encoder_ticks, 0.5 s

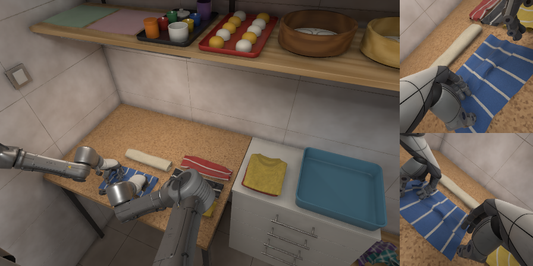R joints 84 5 -111 90 32 -68 122, 566 203 863, 8 5 -100, 98 16 8, 33, tips 14 26 134, 26 75 135, 7 76 135, -11 43 71. L joints 58 71 -98 103 48 -32 56, 590 384 823, -23 6 -97, -94 24 24, 36, tips 14 -24 134, 26 -76 135, 7 -76 136, -11 -44 71. Torso joints 796. Base. Camera 142 -341 1806, 64 33 -69, 41 -91 -5
3000,2100,785,3071,2413,1279,3442,33,14,26,134,26,75,135,7,76,135,-11,43,71,2712,2860,933,3218,2595,1682,2682,36,14,-24,134,26,-76,135,7,-76,136,-11,-44,71,796,0,0,2048

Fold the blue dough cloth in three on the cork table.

3007,2090,798,3052,2480,1301,3389,39,14,24,134,26,78,136,7,79,135,-11,44,72,2733,2890,933,3255,2618,1666,2670,39,14,-23,134,26,-78,135,7,-78,136,-11,-43,71,796,0,0,2048
